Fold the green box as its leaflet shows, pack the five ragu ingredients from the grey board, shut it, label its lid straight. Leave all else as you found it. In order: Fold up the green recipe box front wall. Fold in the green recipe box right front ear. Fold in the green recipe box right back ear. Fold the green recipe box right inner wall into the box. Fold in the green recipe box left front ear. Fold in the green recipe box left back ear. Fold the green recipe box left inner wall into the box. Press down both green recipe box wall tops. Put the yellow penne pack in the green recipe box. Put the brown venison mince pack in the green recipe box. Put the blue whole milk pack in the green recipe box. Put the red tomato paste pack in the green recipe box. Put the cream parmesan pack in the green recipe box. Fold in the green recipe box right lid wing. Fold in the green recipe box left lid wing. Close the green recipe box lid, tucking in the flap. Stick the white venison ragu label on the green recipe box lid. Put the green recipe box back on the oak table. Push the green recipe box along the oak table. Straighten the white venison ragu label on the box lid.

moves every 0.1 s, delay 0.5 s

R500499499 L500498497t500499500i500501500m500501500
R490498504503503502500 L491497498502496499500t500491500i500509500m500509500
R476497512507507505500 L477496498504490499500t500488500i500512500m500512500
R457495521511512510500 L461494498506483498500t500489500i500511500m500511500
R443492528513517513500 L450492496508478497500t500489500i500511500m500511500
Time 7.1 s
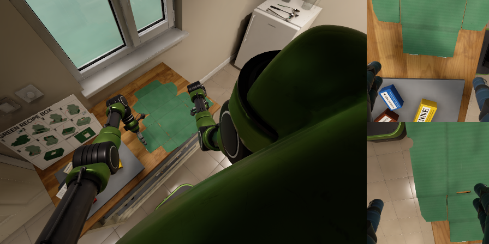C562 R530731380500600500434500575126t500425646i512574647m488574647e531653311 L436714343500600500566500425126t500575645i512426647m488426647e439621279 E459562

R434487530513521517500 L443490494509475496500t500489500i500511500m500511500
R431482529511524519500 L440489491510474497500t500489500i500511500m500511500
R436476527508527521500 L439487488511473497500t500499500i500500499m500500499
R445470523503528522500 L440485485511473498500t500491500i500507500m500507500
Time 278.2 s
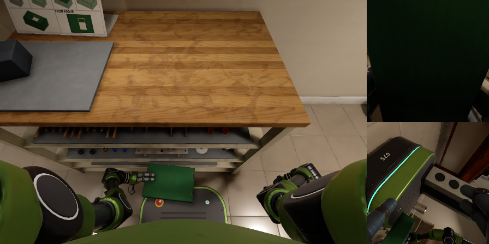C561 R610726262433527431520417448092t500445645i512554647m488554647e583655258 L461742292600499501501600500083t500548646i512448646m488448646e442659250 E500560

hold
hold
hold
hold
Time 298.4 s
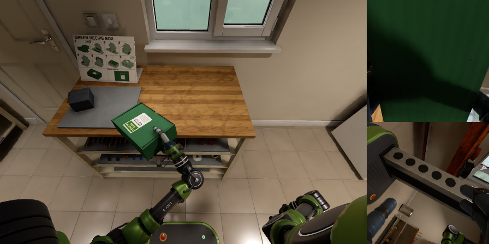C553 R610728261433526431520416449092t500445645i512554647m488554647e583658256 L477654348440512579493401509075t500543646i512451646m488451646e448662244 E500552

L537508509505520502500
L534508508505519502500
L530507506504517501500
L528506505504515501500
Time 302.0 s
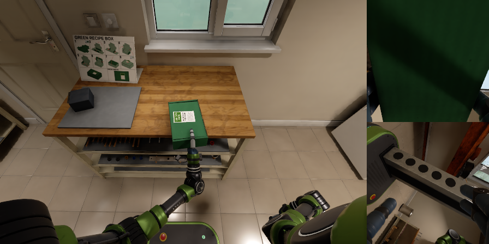C553 R609728261433526431520416449092t500445645i512554647m488554647e582658256 L512678362494498600501400498075t500543646i512451646m488452646e457661252 E500552

Lt500499500i500500501m500500501
Lt500501500i500498500m500498500
L499500499t500502500i500497500m500497500
Lt500502500i500496500m500496500
Lt500509500i500493500m500493500
Lt500519499i500485500m500486500
Lt500521500i500486501m500486501
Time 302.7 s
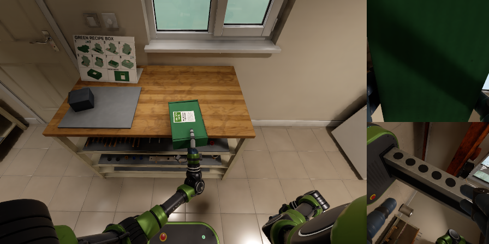C553 R609728261433526431520416449092t500445645i512554647m488554647e583658256 L512678362494500600501400500079t500546646i512450646m488451646e457661252 E500552

L499499499i500489500m500488500
hold
Lt500501500
hold
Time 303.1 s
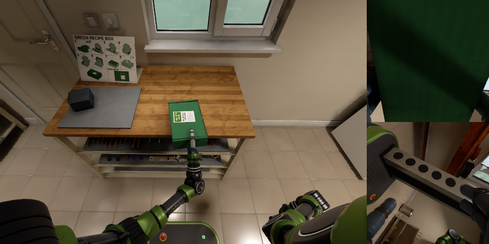C553 R609728261433526431520416449092t500445645i512554647m488554647e583658256 L512678362494500600500400500090t500552646i512445646m488445646e457661252 E500552

hold
hold
hold
hold
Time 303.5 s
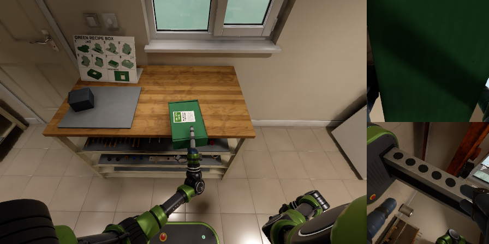C553 R609728261433526431520416449092t500445645i512554647m488554647e582658256 L512678362494500600500400500121t500570646i512432647m488431646e457661252 E500552

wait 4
L499499499
hold
hold
L499499488
L500499476
L501499465
L501498461
L501494459
L500490460
L497482467500497500500
L495474478500495500500
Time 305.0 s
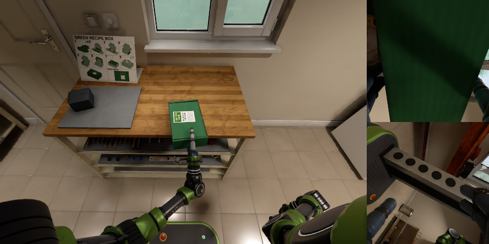C553 R609728261433526431520416449092t500445645i512554647m488554647e583658256 L512678355495500600500400500121t500570646i512432647m488431646e455661249 E500552

L493465492501493500500
L492463501501492500500
L493468507501493500500
L494477509
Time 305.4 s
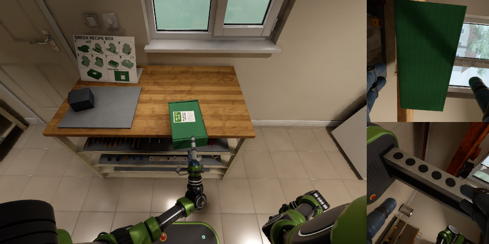C553 R609728261433526431520416449092t500445645i512554647m488554647e583658256 L512674343493501600500400501121t500570646i512432647m488431646e449662244 E500552

L495486510
L496492511500499500500
L497496514
L496497519
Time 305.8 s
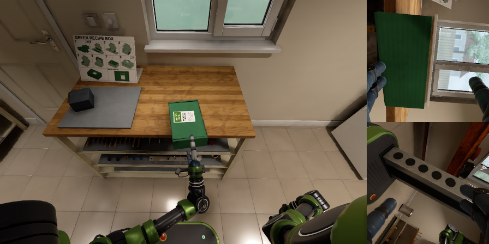C553 R610728261432526431520416449092t500445645i512554647m488554647e583658256 L510664343485500599500400500121t500570646i512432647m488431646e447662243 E500552

L495499525
L495499530
L494499534
L493499536m500501501
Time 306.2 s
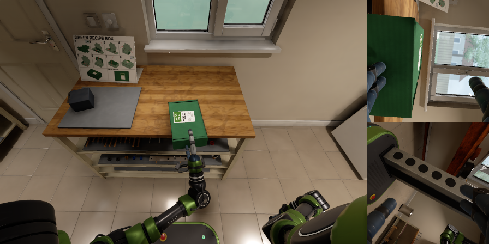C553 R610728261433526431520416449092t500445645i512554647m488554647e583658256 L509661347484500599500400500121t500570646i512432647m488431646e448662244 E500552

L493499537
L493500537
L493500537
L493500537m500502501
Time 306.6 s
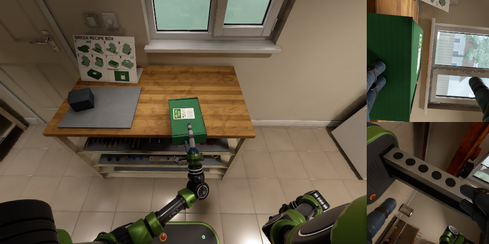C553 R609728261432526431520416449092t500445645i512554647m488554647e583658256 L508661356484500599500400500121t500570646i512431646m488431646e451662246 E500552

L493499537
L493499536m500503501
L494499533m500503501
L495499528
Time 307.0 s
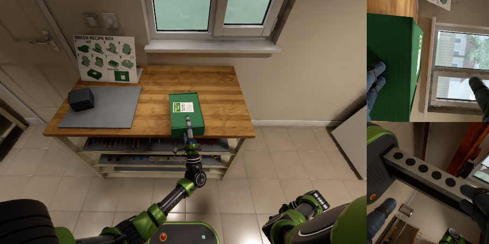C553 R609728261433527431520416449092t500445645i512554647m488554647e583658256 L506661367484501599500400501122t500570646i512431646m488430646e456661252 E500552

L495499523m500504501
L496499518
L497499512
L498498505
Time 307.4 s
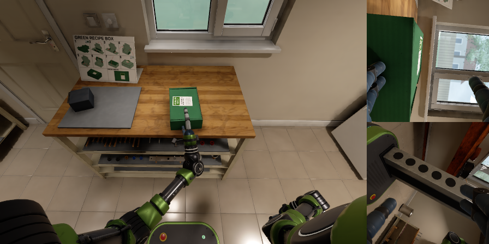C553 R609728261433526431520416449092t500445645i512554647m488554647e582658256 L504661379484501599500400501122t500570646i512432646m488430647e460660258 E500552

L499493495
L500486488m500502500
L502481482m500501500
L502480481m500498499
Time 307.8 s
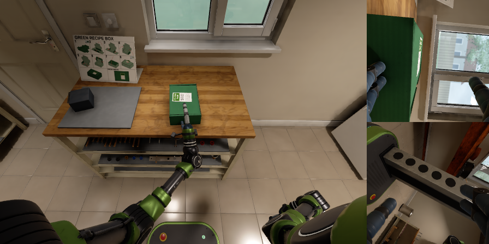C553 R609728261433526431520416449092t500445645i512554647m488554647e582658256 L503661386484501599500400501121t500570646i512432646m488432647e462659263 E500552

L502484486
L500491492
hold
hold
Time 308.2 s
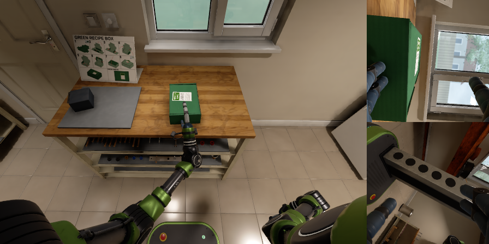C553 R609728261433526431520416449092t500445645i512554647m488554647e582658256 L503657383484500599500400501120t500570646i512431646m488434647e461659260 E500552

hold
L499488500498500500500
L499477502496500499500
L499470507494500499500
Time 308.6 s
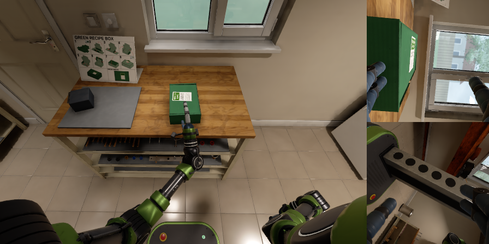C553 R609728261432526431520416449092t500445645i512554647m488554647e582658256 L504654380484500599500400500121t500570646i512432646m488432646e459660258 E500552

L500470513492500499500
L501476525490500498500
L502482538488500498500
L503488551487500498500
L504492560486500498500
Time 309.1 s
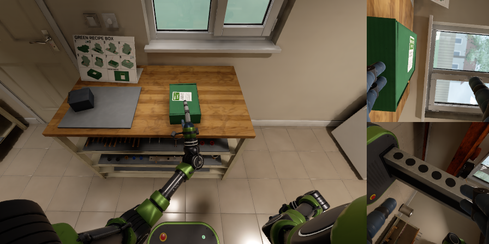C553 R609728261433526431520416449092t500445645i512554647m488554647e582658256 L504649381484504599500400504121t500570646i512431646m488432646e459660258 E500552

L504495564485501497500
L504496566484501497500
L503497566484501497500
L504497566484500497500
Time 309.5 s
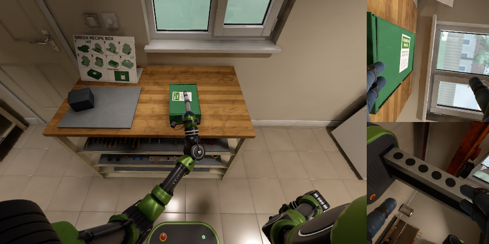C553 R609728261432526431520416449092t500445645i512554647m488554647e583658256 L505643392484516597498401516121t500570646i512431646m488432646e463658265 E500552

L504498562485500498500
L503500555486500498500
L502504542489501498500
L500509528492500498500
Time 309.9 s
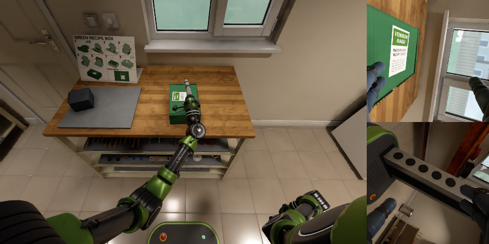C553 R609728260433526431520416449092t500445645i512554647m488554647e582658256 L506643413485533593495405532121t500570646i512432646m488432646e471650281 E500552

L500513514
L499514506
L499514501
L499512500
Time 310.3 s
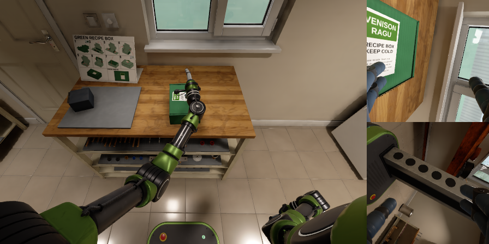C553 R609728260433526431520416449092t500445645i512554647m488554647e582658255 L507643431486547587493412546121t500570646i512432646m488432646e476638298 E500552

L499509499
L499508499
hold
hold
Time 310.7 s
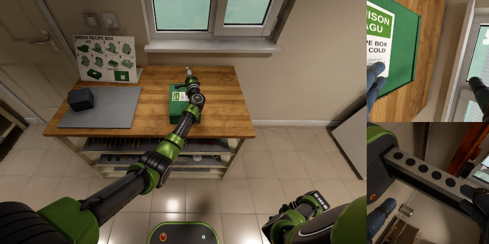C553 R609728260433526431520416449092t500445645i512554647m488554647e582658255 L508647435486550585492413550121t500570646i512432646m488432646e477635301 E500552

Li500498500m500499500
hold
Lm500498500
Li500496499
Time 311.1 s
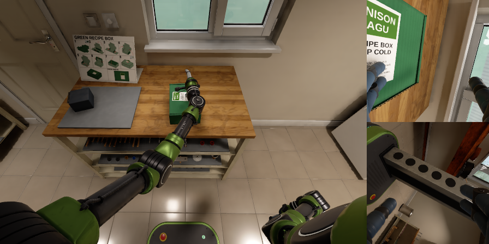C553 R609728260433526431520416449092t500445645i512554647m488554647e582658255 L508650435486550585492413549120t500570646i512433647m488432646e477634302 E500552

Lm500497500
hold
L499500499i500495499m500497499
L499497499
L497494499i500495498m500496499
L494492498i500495498m500497499
L491493498m500500499
L490496498i500501500m500502500
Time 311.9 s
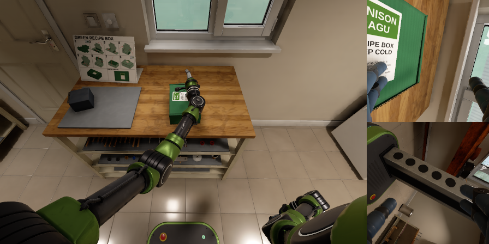C553 R609728261433526431520416449092t500445645i512554647m488554647e582658256 L508650435486550585492414550120t500570646i512433647m488432647e477634302 E500552

L491502498
L494506498i500503501
L497507498
hold
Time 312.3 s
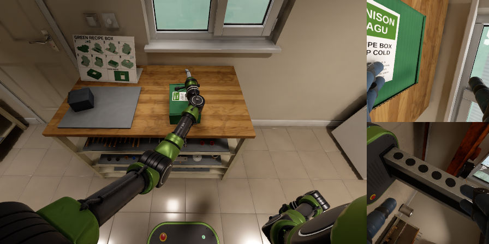C553 R609728260433526431520416449092t500445645i512554647m488554647e582658255 L507649435486550585492414550124t500570646i512428646m488430646e477635301 E500552

L499502499
hold
Li500498499
Li500497499m500498500
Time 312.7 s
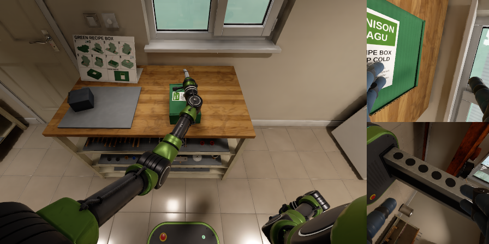C553 R609728260432526431520416449092t500445645i512554647m488554647e582658255 L505650435486550585492414550121t500570646i512432647m488431646e476636301 E500552

hold
hold
L499493499i500496499
L499484497m500497499
L498476490499500500500
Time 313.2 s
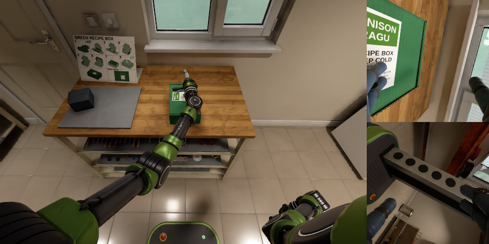C553 R609728260433526431520416449092t500445645i512554647m488554647e582658256 L505650435486551585492414550120t500570646i512433647m488433647e476636301 E500552

L496470479496500500500i500501500m500500499
L494468464493500499500m500501500
L493467451490500498500
L492468441488500498500
L492468437486500498500
L492468436486499498500
